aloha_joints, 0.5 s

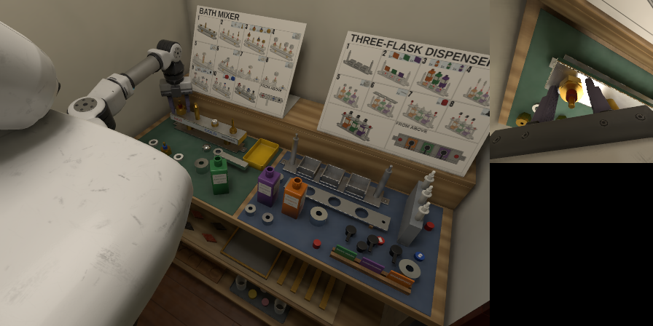R joints -56 98 89 59 84 95 143, 829 286 87, -1 0 -100, 54 -84 0, 47. Torso joints 600. Camera 97 -315 676, 66 30 -69, 40 -91 -1
[-0.973, 1.706, 1.554, 1.033, 1.461, 1.659, 2.501, 0.42, 0.600]

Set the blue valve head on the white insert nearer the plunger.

[-0.974, 1.789, 1.511, 1.009, 1.421, 1.732, 2.505, 0.45, 0.600]
